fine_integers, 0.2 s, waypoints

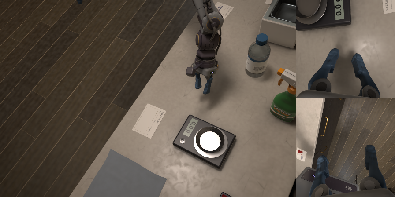R 308 12 330, 2 12 -99, 61 -79 -8, 72. L 350 459 88, 47 11 -88, -30 -91 -27, 26. Base. Camera 793 718 926, -32 -42 -85, -53 82 -21
30794,1241,32974,-28745,-9732,-792,7200,35039,45887,8811,-28137,5365,-6670,2600,0,0,0

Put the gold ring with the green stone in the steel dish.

30784,1247,32970,-28755,-9735,-805,7200,26745,44745,7199,-29500,2475,-6940,2600,-35,17,0
